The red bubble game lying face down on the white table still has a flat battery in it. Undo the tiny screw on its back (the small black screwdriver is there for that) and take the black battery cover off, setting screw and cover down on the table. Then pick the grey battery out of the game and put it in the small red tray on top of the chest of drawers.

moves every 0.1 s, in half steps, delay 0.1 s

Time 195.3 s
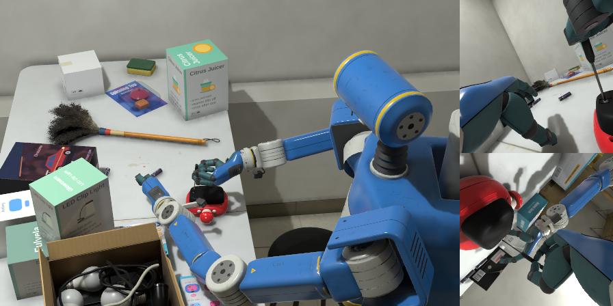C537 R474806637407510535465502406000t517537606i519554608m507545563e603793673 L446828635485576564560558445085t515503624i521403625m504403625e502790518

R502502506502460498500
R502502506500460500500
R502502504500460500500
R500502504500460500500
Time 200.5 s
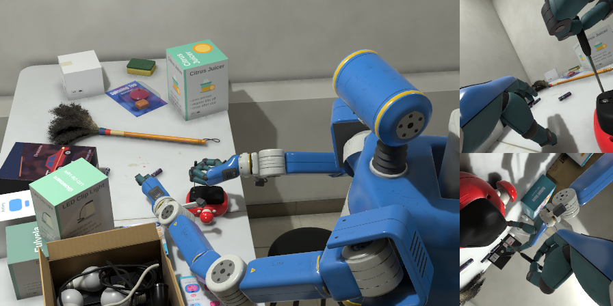C537 R474803638422512562438502421000t518535607i519554608m507544566e600814657 L446828635486576564560558445085t515503624i521403625m504403625e502790518

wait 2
R500502494
R498506492
R498508492
R500506496
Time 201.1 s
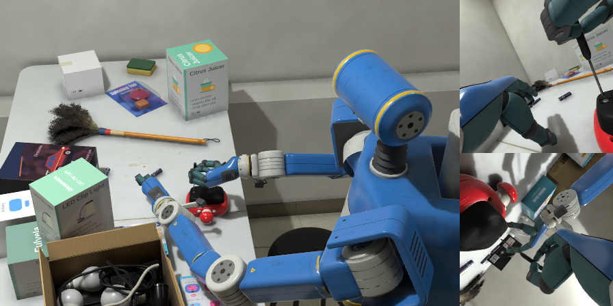C537 R473804637422511561438502421000t518535607i519554608m507544566e600814656 L446828635486576564560558445085t515503624i521403625m504403625e502790518

R502504498
hold
hold
hold
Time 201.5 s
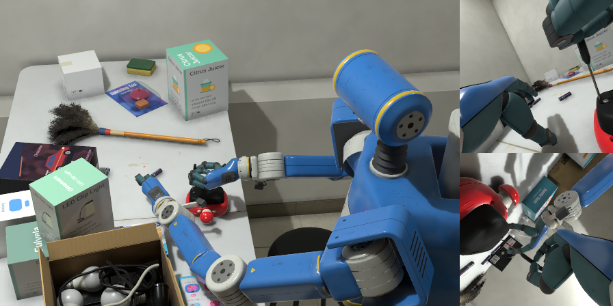C537 R473805637422511561438502421000t517535607i519553607m507544566e600815655 L446828635485576564560558445085t515503624i521403625m504403625e502790518

hold
R502490498
R502486500498500498500
R502484502496500496500
R500488506492500494500
R500492504494500494500
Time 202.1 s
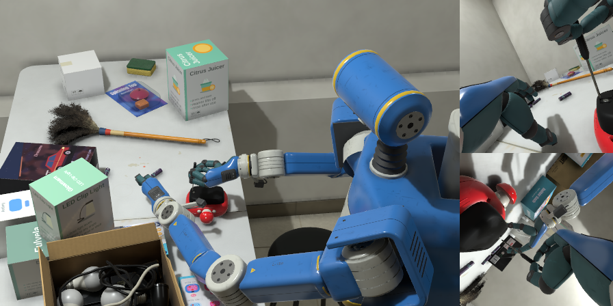C537 R473804637422514561438502421000t517535607i519553607m507544566e599813657 L446828635486576564560558445085t515503624i521403625m504403625e502790518

hold
R502496498
hold
hold
R504500496
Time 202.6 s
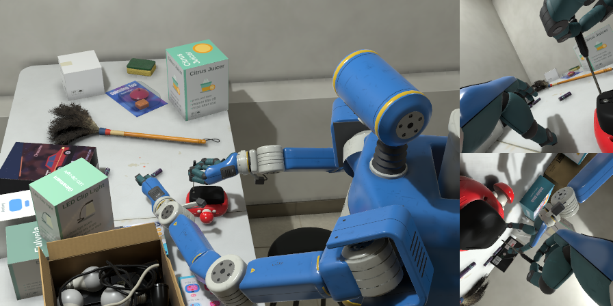C537 R473804638423517561438502421000t517535607i519553607m507544566e598812659 L446828635486576564560558445085t515503624i521403625m504403625e502790518

R506504496
R506508496
R502506498
R502502498t501504498i500497499
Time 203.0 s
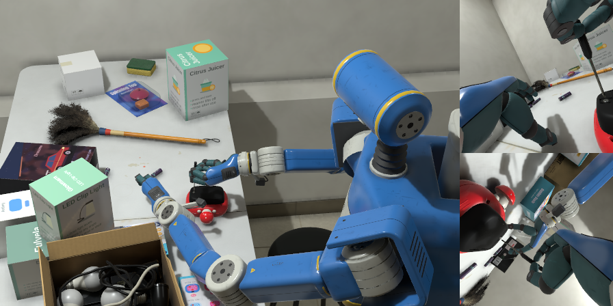C537 R474805638423517561438502421000t517535607i519553607m507544566e599812658 L446828635486576564560558445085t515503624i521403625m504403625e502790518

hold
hold
hold
hold
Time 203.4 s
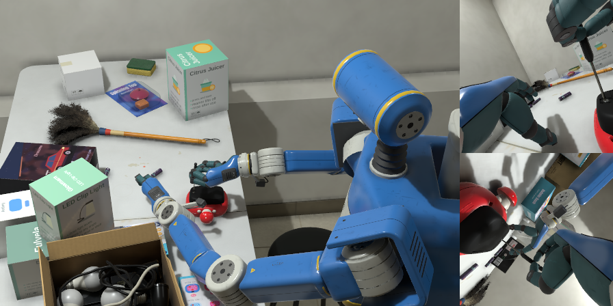C537 R474805638423517561438502421000t518535607i519554608m507544566e599812658 L446828635486576564560558445085t515503624i521403625m504403625e502790518

R500502498t501508496i501493496m500500501
R500504498t501512493i502489493
R502504498t502516491i503487491m500500499
R502504498500498500500m500500498
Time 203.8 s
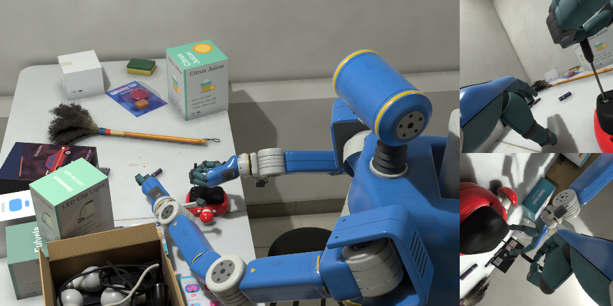C537 R474806637422517561439502421000t517536607i519554608m507544566e599813658 L446828635485576564560558445085t515503624i521403625m504403625e502790518

R502502502500484500500i502486490
R502502504500470500500m500501498
R504502506500462500500i503486490
R504502504500460500500
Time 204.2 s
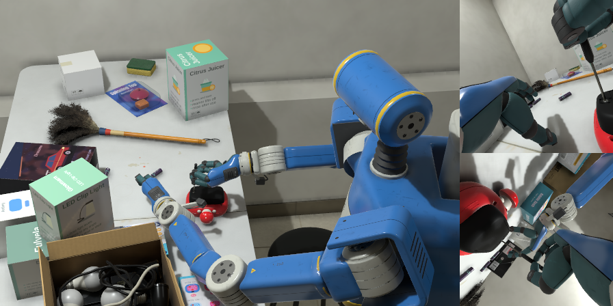C537 R474806637417517552447501415000t517536607i519554608m507545564e601806664 L446828635485576564560558445085t515503624i521403625m504403625e502790518

R502502504500460498500
R502502504502460498500
R502502504500460500500
R502502504500460500500
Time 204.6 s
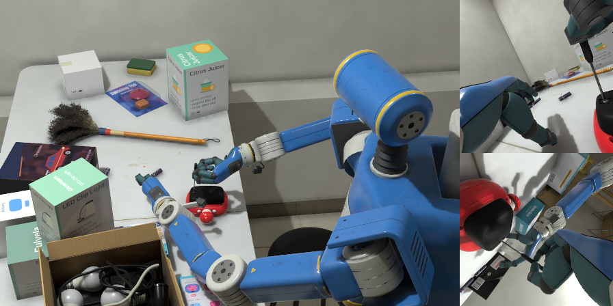C537 R474806637405517528472502404000t517536607i519554608m507545563e601785677 L446828635485576564560558445085t515503624i521403625m504403625e502790518

R500502504500460500500
R500502504500460498500
R500502504500460498500
R502502504500460500500
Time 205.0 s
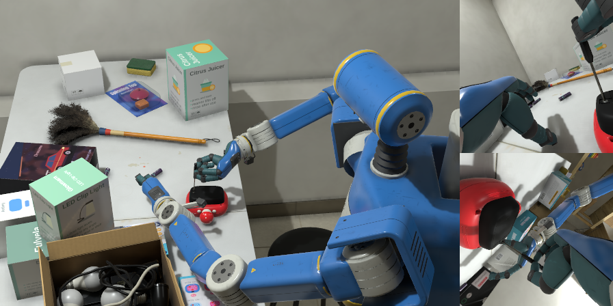C537 R473806637401516501499502400000t517536607i519554608m507545563e593766684 L446828635485576564560558445085t515503624i521403625m504403625e502790518

R502502506500460500500
R502500506500460498500
R500500504502460498500
R500502502502458500500
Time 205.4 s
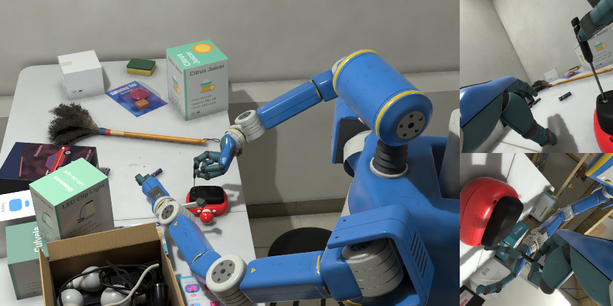C537 R473806637405516474527501404000t517537607i519554608m507545563e585759685 L446828635485576564560558445085t515503624i521403625m504403625e502790518

R500502502500458500500
R500502502500458498500
R500502502500460498500
R500502502502460498500
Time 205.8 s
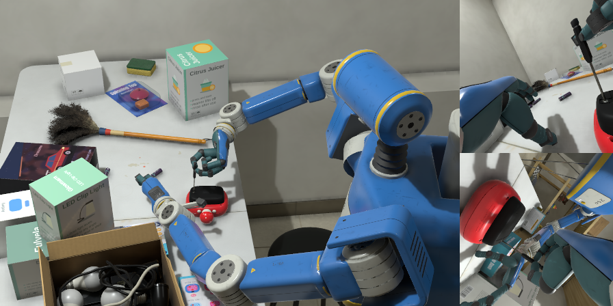C537 R474806637416516448553502415000t517537607i519554608m507545563e575763685 L446828635485576564560558445085t515503624i521403625m504403625e502790518

R500502500502460500500
R498502500500460500500
R498502500500460500500
R498502500500460498500
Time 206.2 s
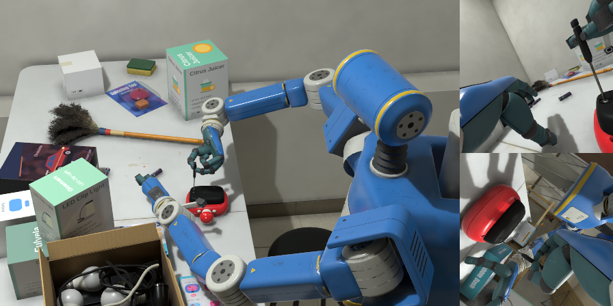C537 R474806637433516427574502433000t517537607i519554608m507545563e564769682 L446828635485576564560558445085t515503624i521403625m504403625e502790518

R498502500500458498500
R498502500500462498500
R498502498502474500500
hold
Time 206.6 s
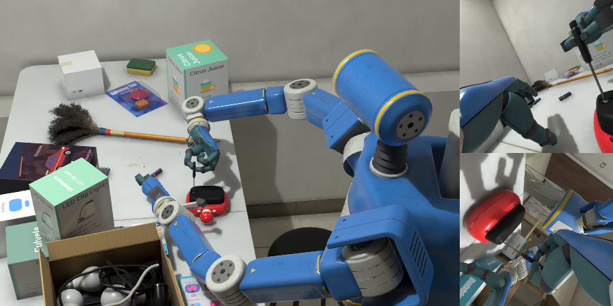C537 R474806637456516412589501455000t517537607i519554608m507545563e549773676 L446828635485576564560558445085t515503624i521403625m504403625e502790518

hold
hold
hold
R502498498t504514492
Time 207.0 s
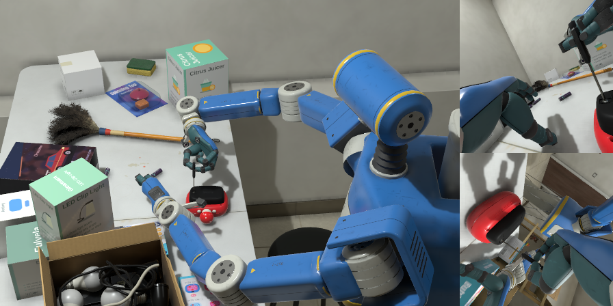C537 R474806636460517410591502460000t517537606i519554608m507545563e546774674 L446828635485576564560558445085t515503624i521403625m504403625e502790518

R502496498
hold
R502494498
hold
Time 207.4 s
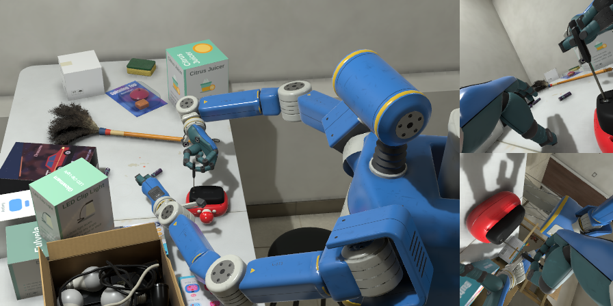C537 R474806637460517410591502460000t518537606i519554608m507545563e547773675 L446828636486576564560558445085t515503624i521403625m504403625e502790518

hold
hold
R502490498t502510495i503488491
R502486498500502500500t502508497i502490493
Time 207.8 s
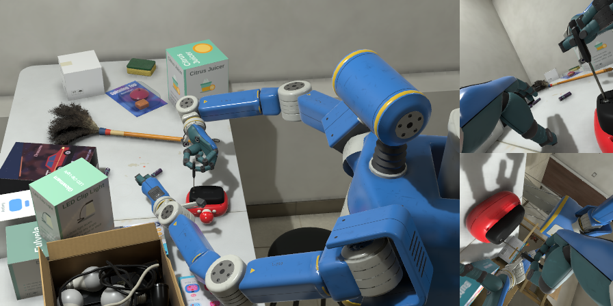C537 R474806637460517410591502460000t518537606i519554608m507545563e547773675 L446828635486576564560558445085t515503624i521403625m504403625e502790518

R504484496500506500500t502506498i502492494
R504490496500514500500t501505499i501493495
R504492496500532500500
R506494496500554500500t500504498i500495496
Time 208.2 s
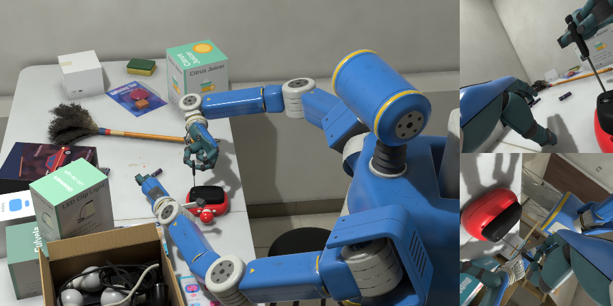C537 R474804636454517413588502453000t518536607i519553608m507545563e550772676 L446828635486576564560558445085t515503624i521403625m504403625e502790518

R508494494500572500500
R508494490500586502500i501496497e627436537
R506494488500592502500t500504499e623426525
R504496488500596500500t500503499m500499501e606440512
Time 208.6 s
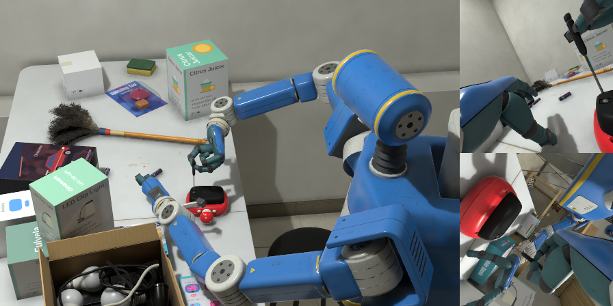C537 R473803637416517448553502415000t518536607i519554608m507545563e572764684 L446828636486576564560558445085t515503624i521403625m504403625e502790518

R504498488500590498500e592488502 Le500496504
R504502488500582498500m500499502
R504500492502578498500
R504500494502576498500
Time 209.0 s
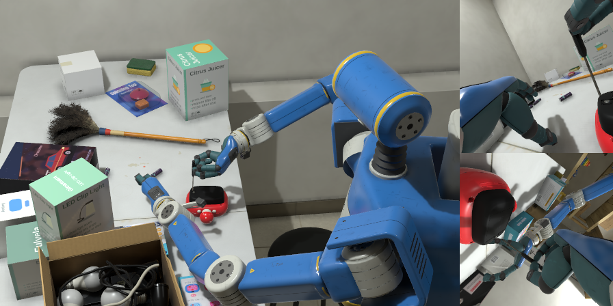C537 R472803636402518504496502400000t518536607i519554608m507544565e591761685 L446827635485576564560558445085t515503624i521403625m504403625e501790517

R502496494502576500500e539708415
R500494494500568500500
R498492496500554502500
R500496496500536500500
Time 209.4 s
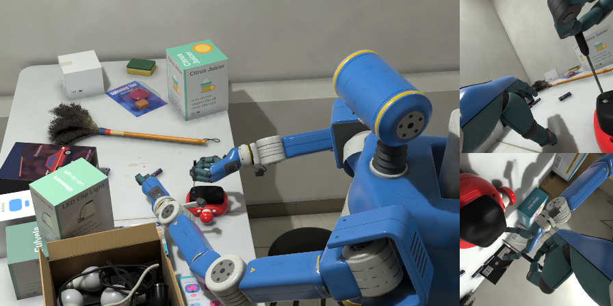C537 R473803637415518550450503414000t518536607i519554608m507544565e600798671 L446828635486576564560558445085t515503624i521403625m504403625e502790518

R502498496500520500500
R502498498500508500500
hold
hold
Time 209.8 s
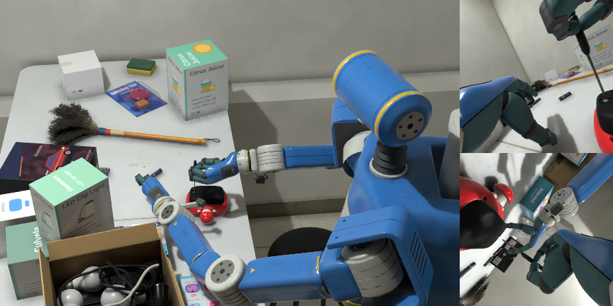C537 R473803638423518561439503421000t518536607i519554608m507544565e597810662 L446828635486576564560558445085t515503624i521403625m504403625e502790518

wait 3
R500502498
R500508496
R500510496
R500506498
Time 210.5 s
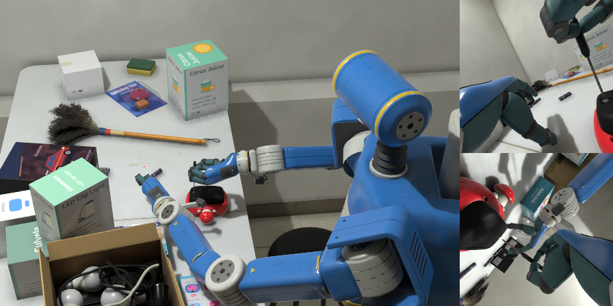C537 R473804638422518561439503421000t518536607i519554608m507544565e597810661 L446828635486576564560558445085t515503624i521403625m504403625e502790518

R500502500
hold
R502498498
hold
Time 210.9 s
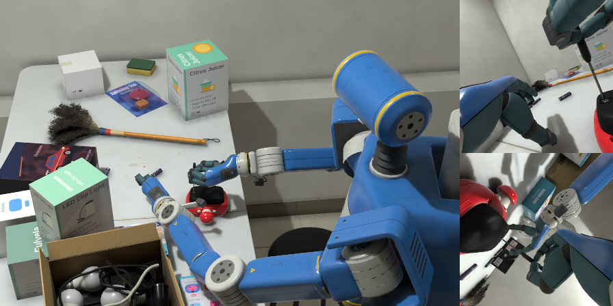C537 R473805638422518561439503421000t518536607i519554608m507544565e598811660 L446828635485576564560558445085t515503624i521403625m504403625e502790518

hold
R502502498t500506497i501493495m499500502
R502506498t501511494i502489492m499500501
Rt502515492i503486490m500500499
R500502498500498500500m500501498
R500502500500486500500m500501498
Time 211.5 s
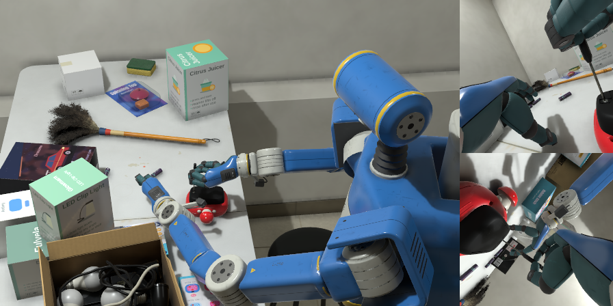C537 R473806637422518561439503421000t517537606i520554608m506544566e598811660 L446827635485576564560558445085t515503624i521403625m504403625e502790518

R502500502500470500500m500501498
R504500504500462500500
R504500504500460500500
R504500502500460500500
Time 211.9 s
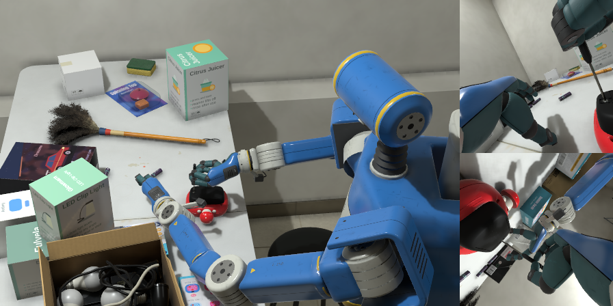C537 R473806637413518547453502412000t517537606i519554608m506545563e600800669 L446828635485576564560558445085t515503624i521403625m504403625e502790518

R502500502500460498500
R502500504500460498500
R502500504500460500500
R502500504500460500500
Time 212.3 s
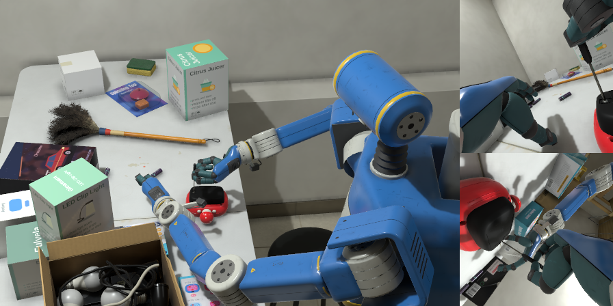C537 R473806637404518521479502402000t517537606i519554608m506545563e598778680 L446828635485576564560558445085t515503624i521403625m504403625e502790518

R500500504500458500500
R500500504500458500500
R502500504500460500500
R502500504502460500500
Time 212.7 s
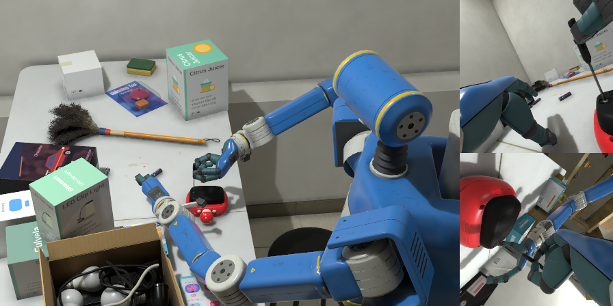C537 R473806636402518494507502400000t517537606i519554608m506545563e590762685 L446828635485576564560558445085t515503624i521403625m504403625e502790518

R502500504502460500500
R500500502500460500500
R500500502500460500500
R500500502500460500500t503513493i503485489
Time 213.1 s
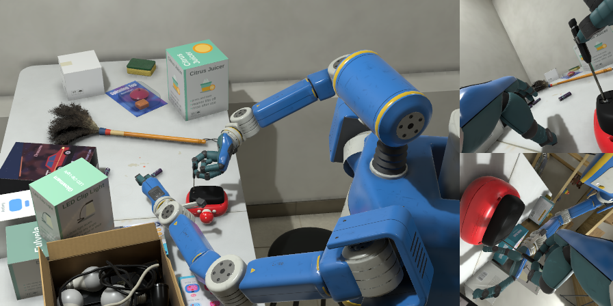C537 R473806636407517467533502406000t517537606i519554608m506545563e582760685 L446828635485576564560558445085t515503624i521403625m504403625e502790518

R500500502502458498500
R500500500502458498500
R500502500502460500500
R500502500500460500500
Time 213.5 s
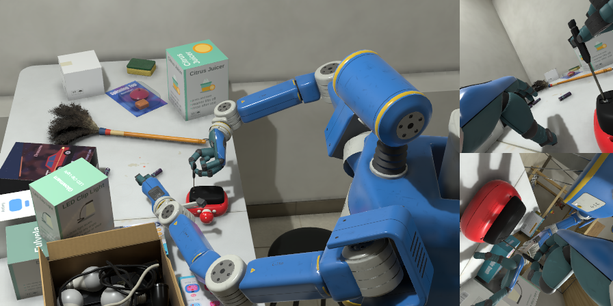C537 R473806636420518443558503419000t517537606i519554608m506545563e572765684 L446828635485576564560558445085t515503624i521403625m504403625e502790518

R500502500500460500500
R498502500500458498500
R498500500500460500500
R498502498500460500500
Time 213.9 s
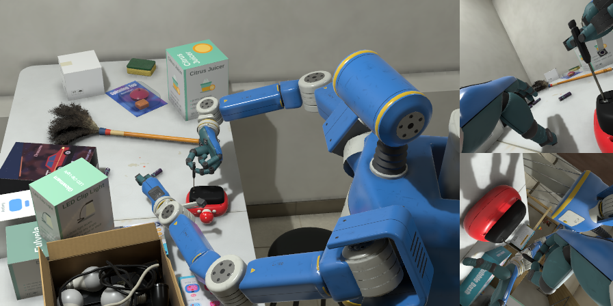C537 R473806636439518423578503438000t517537606i519554608m506545563e560770680 L446828635485576564560558445085t515503624i521403625m504403625e502790518

R498500498500462500500
R500500498502474500500
hold
hold
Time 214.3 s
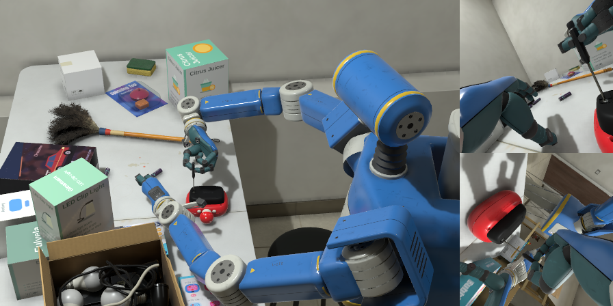C537 R473806636459518411591503458000t517537606i519554608m506545563e547773675 L446828635486576564560558445085t515503624i521403625m504403625e502790518

hold
R500498498
R500496498
R500494496
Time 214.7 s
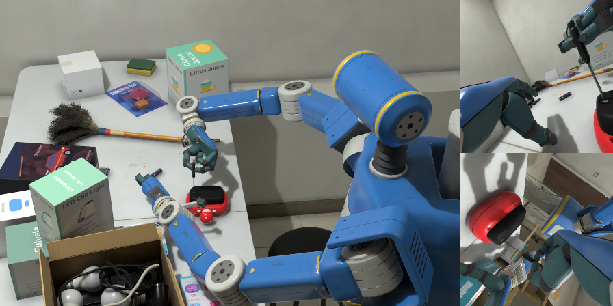C537 R474806636459518410591503459000t517537606i519554608m506545563e547773675 L446828635485576564560558445085t515503624i521403625m504403625e502790518

R502492496
hold
hold
hold
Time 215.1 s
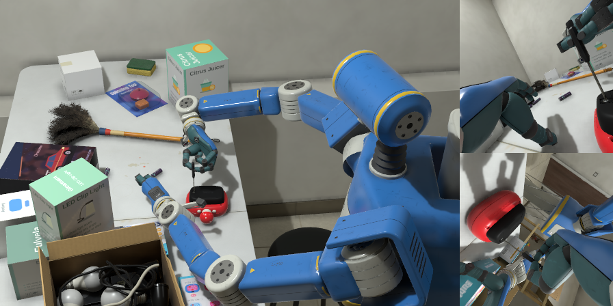C537 R473806636459518410591503459000t518537606i519554608m506545563e547773675 L446828636486576564560558445085t515503624i521403625m504403625e502790518

R502492498t503511495i503487490
R502486498t502509497i502489492
R502484498500506500500t502506498i502490493
R504488496500514500500t501505498i501492494
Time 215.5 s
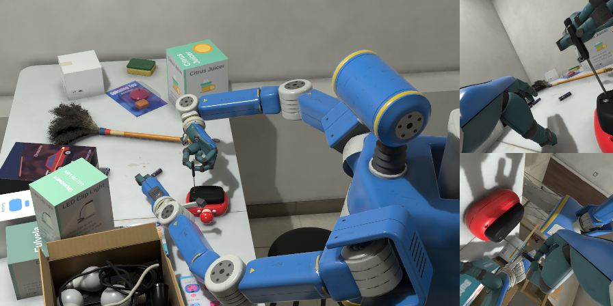C537 R473804636459518411591503459000t518537607i520554608m506545563e547773675 L446828636486576564560558445085t515503624i521403625m504403625e502790518

R506494496500532500500i501493495
R506494496500552500500t500504498i501494496
R508494496500572502500i501495496e620454543
R508494492498586502500e629434537
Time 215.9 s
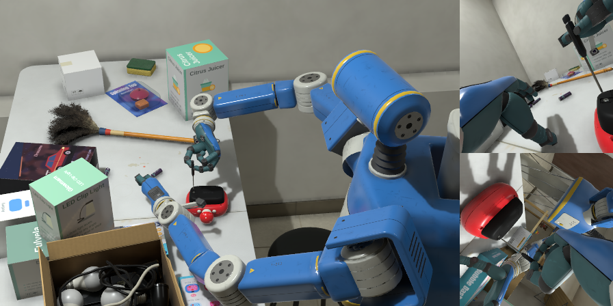C537 R473804636437518425577503436000t518536607i519554608m506545563e558770680 L446828636486576564560558445085t515503624i521403625m504403625e502790518

R508494490498592502500t501504499i501495497
R504496490498592502500i501496497m500500501
R502496490500588502500t500503499m500499501
R504500490500578500500m500499502
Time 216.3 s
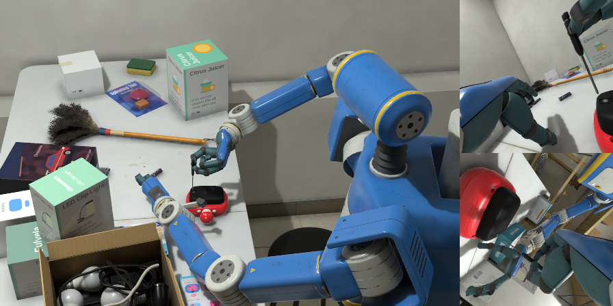C537 R472803636404516476524502403000t518536607i519554608m506545563e582757685 L446828635486576564560558445085t515503624i521403625m504403625e502790517

R506500492500570498500
R504500494500568498500
R504498494502568500500m500500501e553704424
R502498494502568500500e522700401
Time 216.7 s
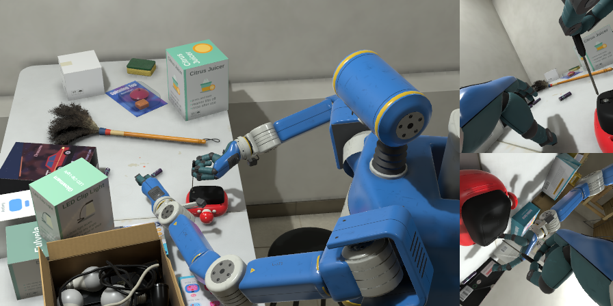C537 R472803637405517525476503403000t518536607i519554608m506544565e598775681 L446828635486576564560558445085t515503624i521403625m504403625e502790518

R500494496500560502500
R498494496500546502500
R500498496500528500500
R500498498500514500500
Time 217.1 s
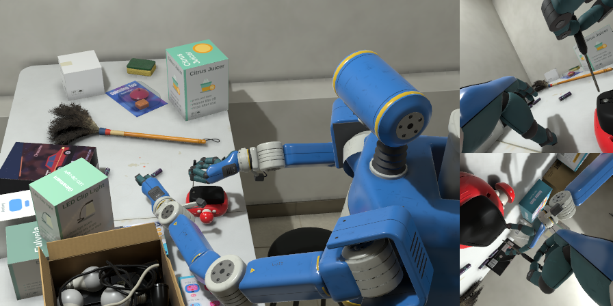C537 R473803638420516558442503419000t518536607i519554608m506544565e599809662 L446828635486576564560558445085t515503624i521403625m504403625e502790518

hold
R502498498500502500500
hold
hold
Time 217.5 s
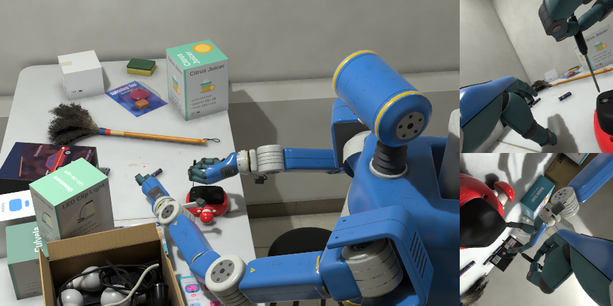C537 R473803638423517561438503421000t518536607i519554608m506544565e598813658 L446828636486576564560558445085t515503624i521403625m504403625e502790518

hold
R504502496
R506510496
R506512496
R502508498
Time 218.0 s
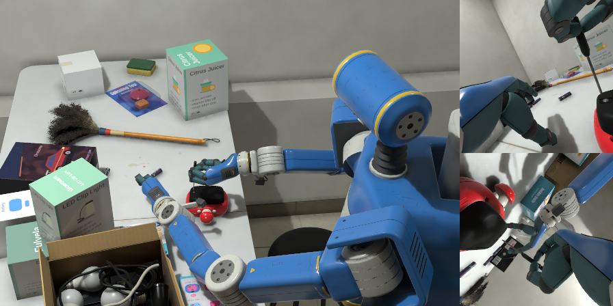C537 R473804637423517561438502421000t518536607i519554608m506544565e599813658 L446828635486576564560558445085t515503624i521403625m504403625e502790518

R502504498
R502500498
hold
hold
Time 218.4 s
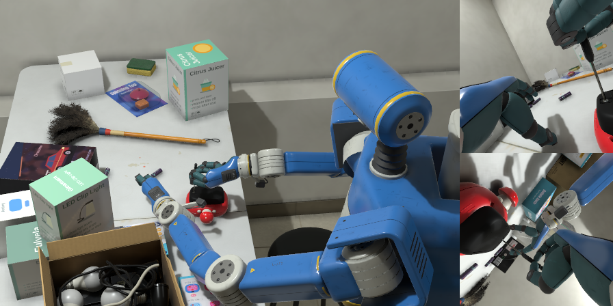C537 R474806637423516561438503421000t518536607i519554608m506544565e599814657 L446828635486576564560558445085t515503624i521403625m504403625e502790518

hold
hold
hold
R500498498
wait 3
R502502500t500506497i501492495m500500501
R502506500t501511494i502488492
Rt502515492i503486490m500500499
R500504498500498500500m500501498
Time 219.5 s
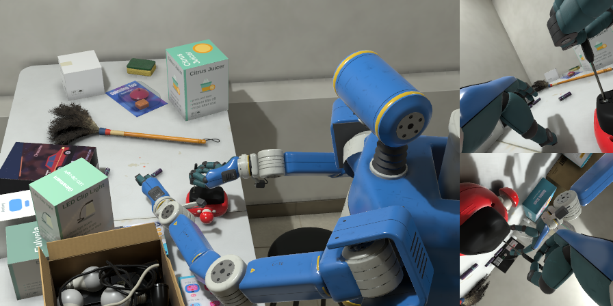C537 R474806637422516561438502421000t517536607i519554608m506544566e600814656 L446828635485576564560558445085t515503624i521403625m504403625e502790518

R502504502500484500500
R502504504500470498500m500501498
R504504506500462498500i503485489
R504504506500460498500
